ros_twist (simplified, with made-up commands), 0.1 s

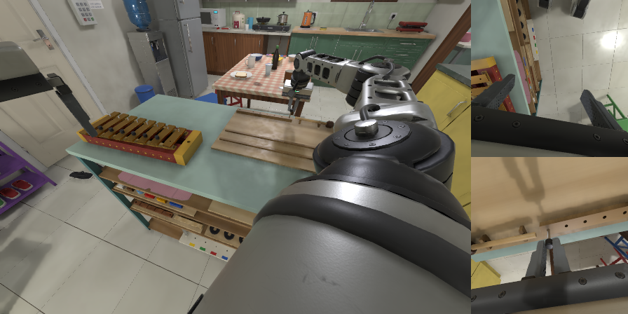R 321 -754 78, 9 -24 -97, 94 34 0, 12. L 428 -21 275, 0 0 -100, 0 100 0, 110. Base. Head -51 44. Camera 92 -63 429, 45 -55 -70, -77 -63 0

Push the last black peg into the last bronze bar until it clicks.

right_twist: {linear: {x: 0.058, y: 0.096, z: 0.113}, angular: {x: 0.00, y: 0.00, z: 0.00}}
right_gripper: {position: 0.000}
left_twist: {linear: {x: 0.000, y: 0.000, z: 0.000}, angular: {x: 0.00, y: 0.00, z: 0.00}}
left_gripper: {position: 0.110}
cmd_vel: {linear: {x: 0.000, y: 0.000}, angular: {z: 0.00}}
head: {pan: 0.00, tilt: 0.00}
